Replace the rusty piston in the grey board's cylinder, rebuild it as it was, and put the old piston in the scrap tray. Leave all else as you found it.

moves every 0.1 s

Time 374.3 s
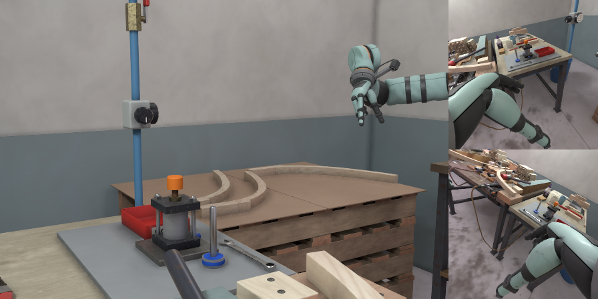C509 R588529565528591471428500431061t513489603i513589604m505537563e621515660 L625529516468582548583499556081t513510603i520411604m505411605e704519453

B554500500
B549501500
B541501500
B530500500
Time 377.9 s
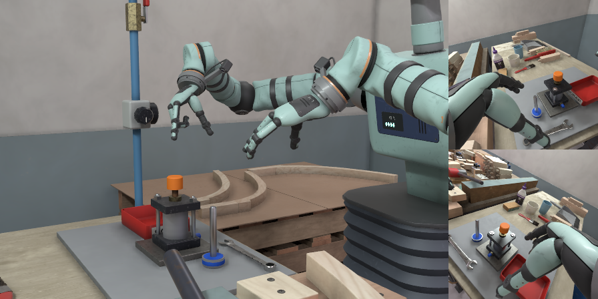C509 R480531514529591472428502431061t513489603i513589604m505537563e514515610 L517531465469582548583498556081t513510603i520411604m505411605e596519403

B510503498
B514505495
B528510489
B540515485
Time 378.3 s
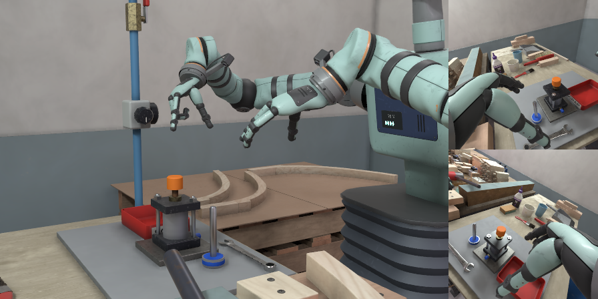C509 R478527516526592469426498432061t513489603i513589604m505537563e509515607 L515527466468582548584501554081t513510603i520411604m505411605e588518398

B546517484
B544515485
B534512487
B519507492
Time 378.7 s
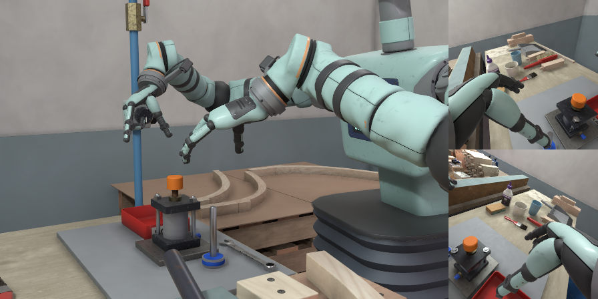C509 R459530506527591470424501436061t513489603i513589604m505537563e498515600 L493530454472582550587499550081t513510603i520411604m505411605e567518387

hold
hold
hold
hold
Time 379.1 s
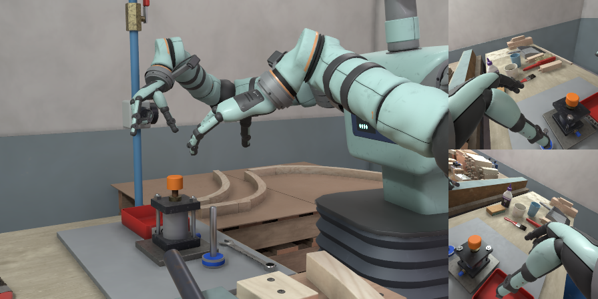C509 R462528509526591469423500436061t513489603i513589604m505537563e497515600 L496528457471582549587500550081t513510603i520411604m505411605e565518386

hold
hold
hold
hold
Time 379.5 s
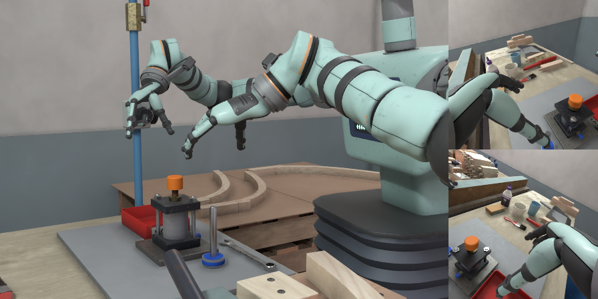C509 R460529507526591469423500436061t513489603i513589604m505537563e497515599 L494529456472582550587500550081t513510603i520411604m505411605e565518386

hold
hold
L494503506t500498501i500502501m500501500
L489506514t500491502i500507502m500505500
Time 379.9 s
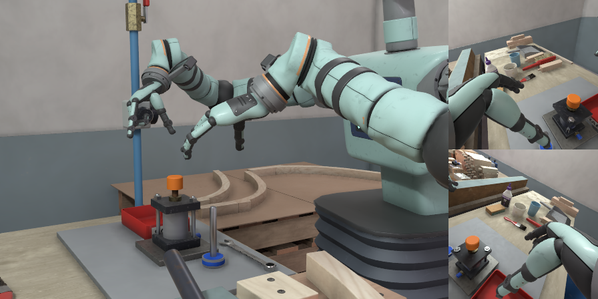C509 R461529508526591469423500436061t513489603i513589604m505537563e497515599 L493530458472582550587500550081t513510604i520412605m505411605e564519387

L484509522t500496501i500505501
L480511527t500496501i500505500m500505500
L478511529t500497500i500503499m500505500
L479511528500499501500t500497500i500504500m500505500
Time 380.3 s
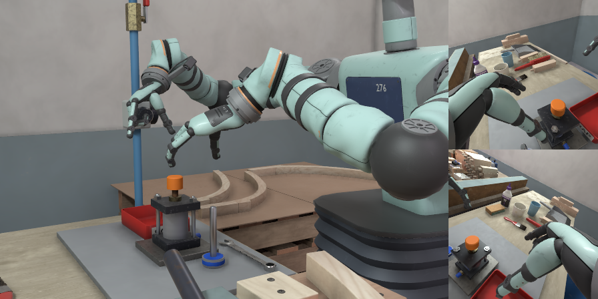C509 R461529508526591469423500436061t513489603i513589604m505537563e497515599 L484535470472582550587500550073t513504605i520419605m505418605e552524396

L483510523i500504500m500505500
L487507517m500504500
L494503509t500499499
Lt500497499
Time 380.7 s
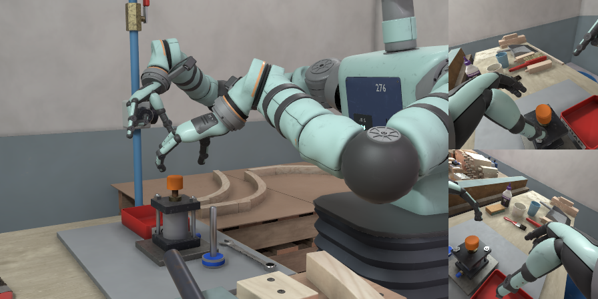C509 R461529508526591469423500436061t513489603i513589604m505537563e497515599 L479538476471582549586500550066t513501605i520423605m505422605e546527404

Lt500492501i500505500m500505500
Lt500499500i501500500m501500500
Li500499500m500499500
hold
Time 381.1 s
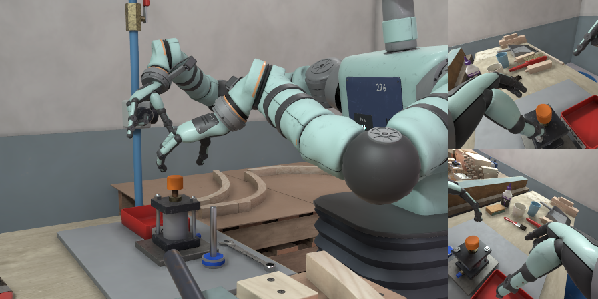C509 R461529508526591469423500436061t513489603i513589604m505537563e497515599 L479538476471582549586500551063t513499605i520423605m505423605e546527404

L501498499
hold
L501498499
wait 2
L498508505t500498500i500502500m500503500
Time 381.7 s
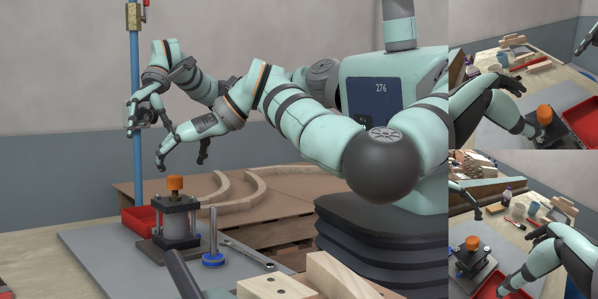C509 R461529508526591469423500436061t513489603i513589604m505537563e497515599 L478539476471582549586500551064t513499605i520423605m505422605e546527404

L494517510t500493500i500507500m500505500
L493520512t500490500i500505500m500505500
L494518511500499500500t500496500i500505500m500505500
L497510507t500497500i500505500m500505500
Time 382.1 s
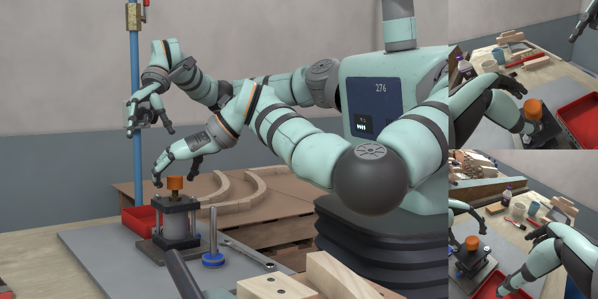C509 R461529508526591469423500436061t513489603i513589604m505537563e497515599 L475547481471582549586500551051t513492605i520429605m505428605e545532408

Lt500501500i501500500m500501500
L502499500t500496500i500501500m500502500
Lt500499500i500502500m500502500
Lt500496500i500505500m500505500
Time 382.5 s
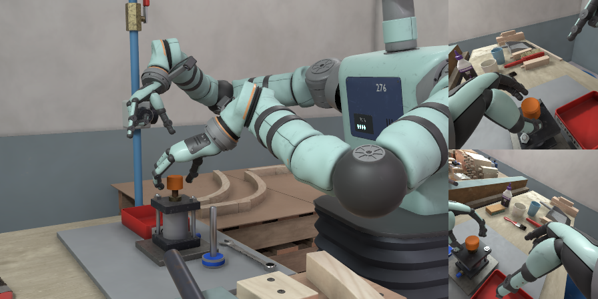C509 R461529508526591469423500436061t513489603i513589604m505537563e497515599 L475548481471582549586500551047t513490605i520431605m505431605e544533409

Lt500496500i500505500m500505500
Lt500496500i500505500m500505500
Lt500496500i500505500m500505500
Lt500496500i500505500m500505500
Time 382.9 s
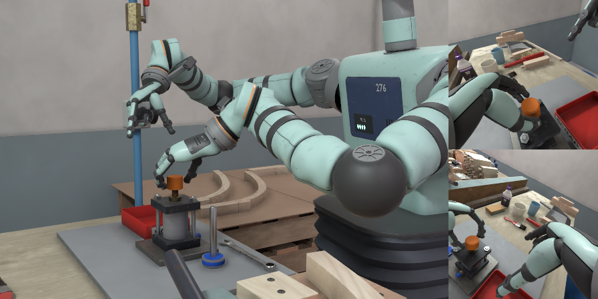C509 R461529508526591469423500436061t513489603i513589604m505537563e497515599 L475548481471582549586500551037t513486605i520437605m505437605e544533409

Lt500496500i500505500m500505500
Lt500495500i500506500m500505500
Lt500495500i500506500m500505500
Lt500495500i500506500m500505500
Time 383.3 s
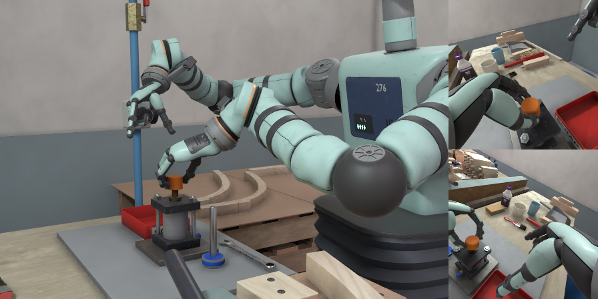C509 R461529508526591469423500436061t513489603i513589604m505537563e497515599 L475548481471582549586500551026t513482605i520443606m505443605e544533409

Lt500500499i500501500m500505500
Lm500505500
Lt500496499i499504499m500501499
Lt500491499i499506499m500501499
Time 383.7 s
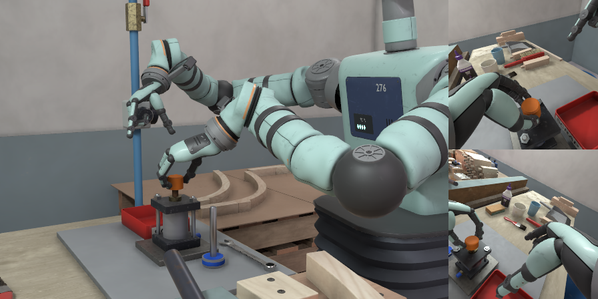C509 R461529508526591469423500436061t513489603i513589604m505537563e497515599 L475548481471582549586500551025t513483604i520444606m505446605e544533409

Lt501486498i499507498m500502498
Lt501486497i499507498m500504498
Li499508498m500505498
hold
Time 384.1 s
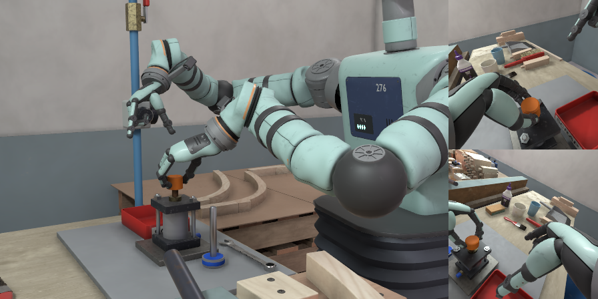C509 R461529508526591469423500436061t513489603i513589604m505537563e497515599 L475548481471582549586500551023t512480604i520444606m505446605e544533409

hold
L501493499
L502486498
L506479490
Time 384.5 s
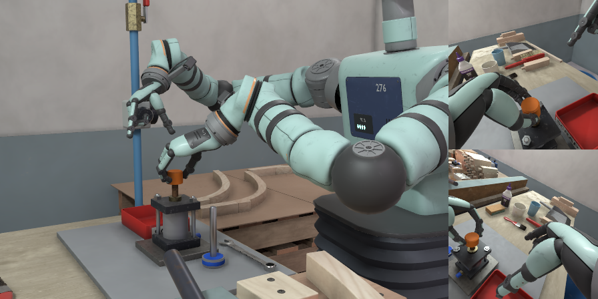C509 R461529508526591469423500436061t513489603i513589604m505537563e497515599 L475545480471582549586500551023t512480604i520444606m505446605e544531409

R502499499t500503501i500498501 L511477479
R503501494501497502500t500510503i500490503m501500499 L518486466
R504505488503493505500t500502500i500499500 L522496456
R505509482505490507500t500505500i500496500 L524502452
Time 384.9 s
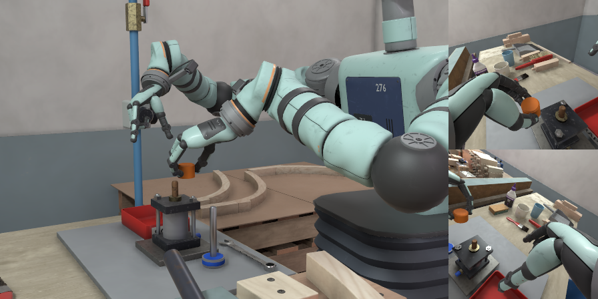C509 R461531505524593474428499430052t513495605i513583606m506537562e496516597 L483540464470582549586500551023t512480604i520444606m505446605e553528397

R506512479506488508500t500506501i500495501 L523507453
R507513478506487509500t500522502i500479502m500500498 L520518459
R507512478506487509500t500502498i499501498m500500501 L516530468
R506513478506487509500t500501493i499502490 L511541481
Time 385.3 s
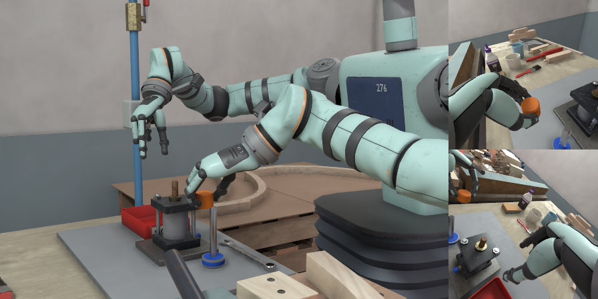C509 R463537495515598487444498417035t513506605i513571608m506537562e493519588 L490550448470582549586500551023t512480604i520444606m505446605e573530386

R506513479506487509500t500501486i500505488 L505547492
R506513479506487509500t500506487i500496486 L502550499
R506514479505487509500t500509491i500492491 L501549501
R506517483504489508500t501509496i501491495 L501537501
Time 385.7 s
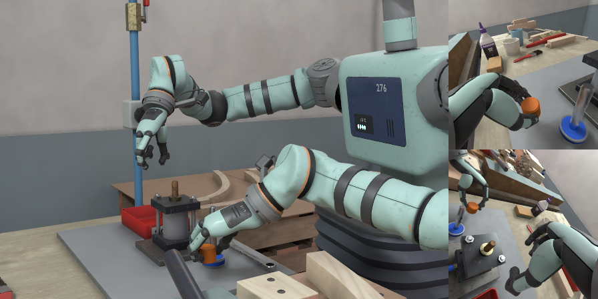C509 R465544486504600497461499408027t513512592i513567592m506537563e491521578 L491572447471582550586500551023t512480604i520444606m505446605e581542389

R505521487503491506500t500504500i500499500m500500499 L501525501
R503521493502495503500t501512497i502488496m500500498 L501514501
R502519499t500503499i500495499m499500500 L501507501
R501511501t500501499i501495499 L501502501
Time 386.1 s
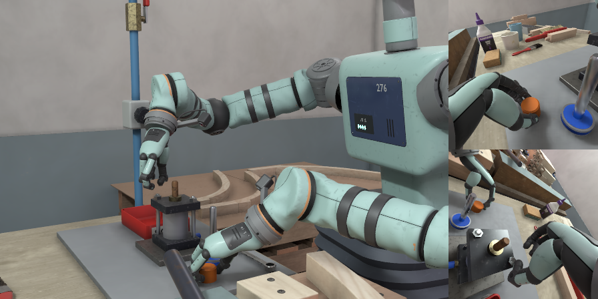C509 R466553483500600500467500405015t514520590i514558590m505537562e492526574 L491578447471582549586500551023t512480604i520444606m505446605e583547391

Rt500498500i500500501m500500501
Rt500501500
R501498501t500502499i500496499
Rt501512496i502487495m500500498
Rt500502500i500498500m500499500
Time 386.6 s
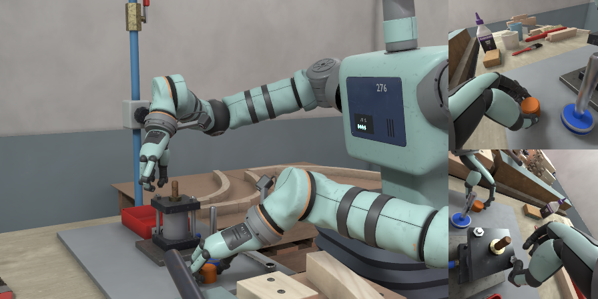C509 R466554483500600500467500406011t514522589i515554590m505537562e492527574 L491578447471582549586500551023t512480604i520444606m505446605e583547391

Rt500499501i499504502 Lt502488498m500504499
R500498502m500500501 L500498502
hold
hold
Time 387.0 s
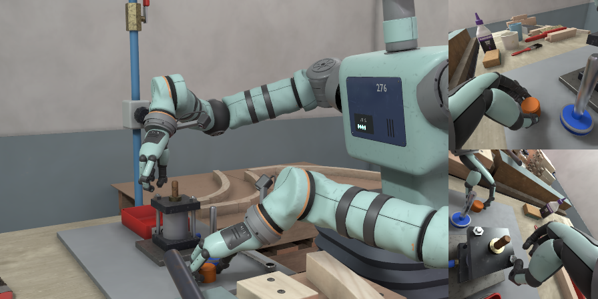C509 R465554483500600500467500406012t514522590i514558592m505536562e492527574 L491578447471582549586500551023t513480605i520444606m505446605e583547391

hold
Lt501494499i499504499m500502499
Lt499500500i500501500m500501500
Lt500501500i500499500m500499500
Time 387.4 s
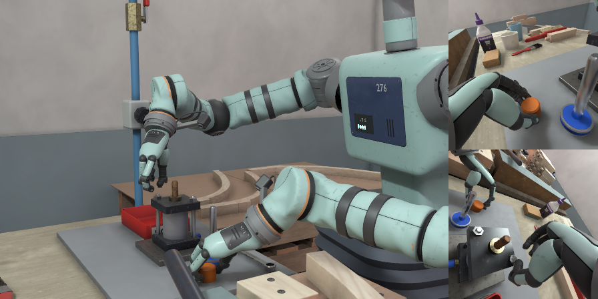C509 R465554483500600500467500406013t514522590i514558592m505537562e492527574 L491578447471582549586500551024t513482605i520444606m505446605e583547391

Lt500501500i500498500m500498500
Lt500501500i500497500m500497500
Lt500502500i500497500m500497500
Lt500507499i500491499m500490500
